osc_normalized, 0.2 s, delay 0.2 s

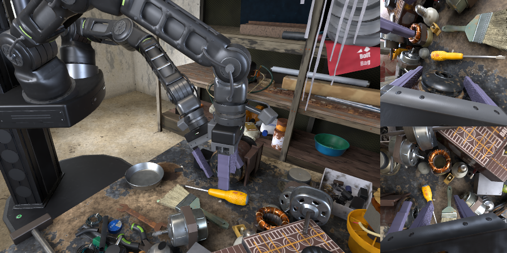R 576 -495 137, 5 -2 -100, -47 -88 0, 56. L 600 -368 62, 47 -44 -77, -58 50 -64, 110. Camera 439 -936 496, 9 89 -45, 100 -9 2

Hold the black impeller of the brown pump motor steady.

[0.000, 0.000, 0.000, 0.000, 0.000, 0.000, -0.02, -0.001, 0.002, 0.000, 0.003, 0.003, 0.000, -0.27]
